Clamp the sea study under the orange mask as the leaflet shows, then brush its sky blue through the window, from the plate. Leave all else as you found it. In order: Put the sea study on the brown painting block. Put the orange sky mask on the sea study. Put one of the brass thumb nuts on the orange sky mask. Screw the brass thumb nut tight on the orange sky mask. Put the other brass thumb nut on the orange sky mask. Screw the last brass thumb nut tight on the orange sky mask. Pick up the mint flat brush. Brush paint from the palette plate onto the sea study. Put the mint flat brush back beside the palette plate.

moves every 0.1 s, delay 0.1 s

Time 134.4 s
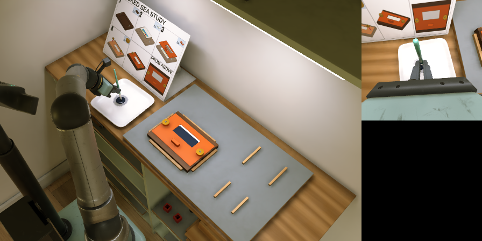C553 R432777500544579542569500427008e424687399

R529461482
R542473473
R551487468
R555495466
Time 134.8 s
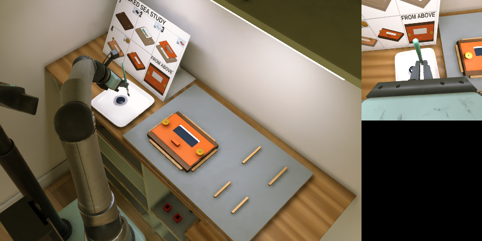C553 R444763493544579542569500427008e431682385

R555498466
R555500465
R554500465
R554500466
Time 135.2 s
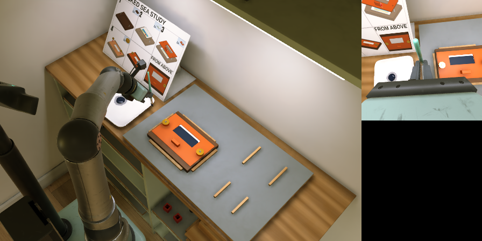C553 R472761476544579542569500427008e437679367

R550502469
R539507476
R526513484
R513519491
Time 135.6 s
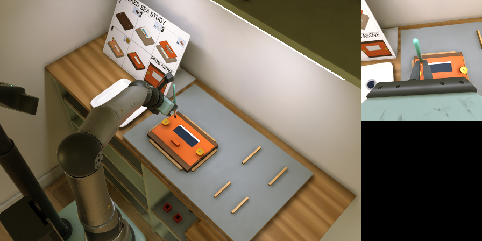C553 R491763464544579542569500427008e438679362

R504521497
R501514500
R500506500
hold
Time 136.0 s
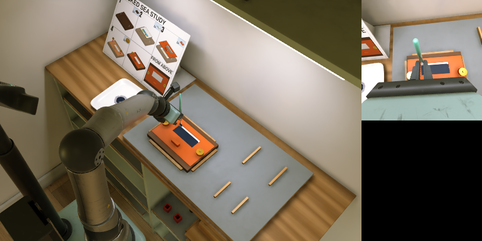C553 R494770463544579542569500427008e438679365

hold
hold
hold
hold
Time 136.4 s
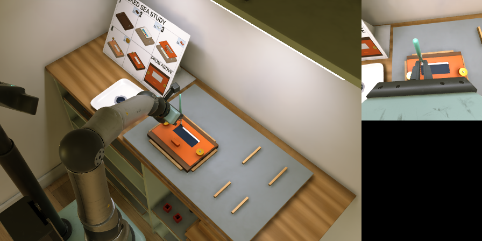C553 R493770463545579542569500427008e438679365

R503501497
R506501494
R509501490
R510501488
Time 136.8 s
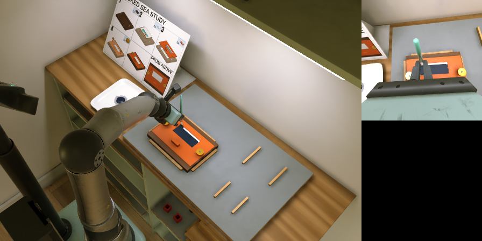C553 R495770462544579542569500427008e438679364

R512501486
R514501486
R514501485
R514501485
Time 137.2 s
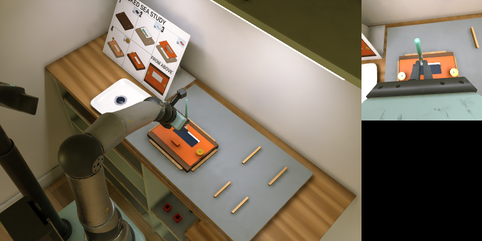C553 R499770456544579542569501427008e439679361

R514502485
R514502485
R513502486
R512501488
